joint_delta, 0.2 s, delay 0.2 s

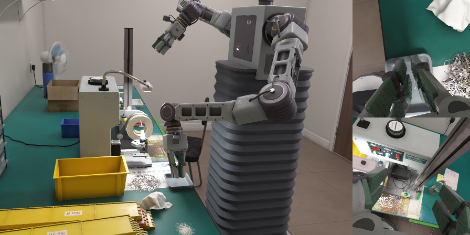R joints 121 56 -107 143 -113 80 90, 468 -142 477, 64 -1 -77, -1 -100 0, 90. L joints 32 46 -63 100 -143 96 -34, 459 303 56, -5 37 -93, 99 13 0, 11. Torso joints 466. Camera 757 1433 603, -23 -93 -27, -97 23 5

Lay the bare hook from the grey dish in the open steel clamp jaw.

L512493470489477467432500
